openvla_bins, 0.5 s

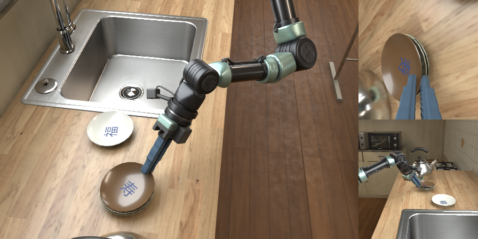R -71 112 789, -48 83 29, 52 1 85, 6. Camera 704, 0 -68 -74

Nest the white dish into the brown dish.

129 122 129 127 129 129 65
